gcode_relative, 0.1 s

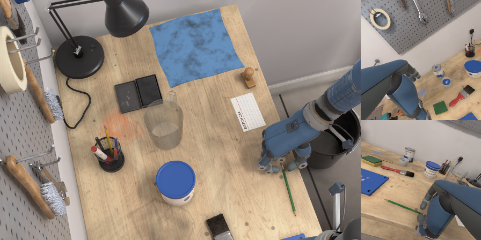R 578 -349 6, 2 21 -98, 99 -13 0, 7, tips 30 52 176, 32 99 178, 11 70 120, -18 65 106. L 774 11 382, 0 0 -100, -100 0 0, 154, tips 26 17 196, 37 -167 199, 7 -168 200, -22 -169 194. Camera 977 220 1713, -7 -43 -90, -97 25 -4

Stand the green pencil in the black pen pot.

T1 G91 G1 X0.0 Y0.0 Z0.0 A0.0 B0.0 C0.0 S6.4
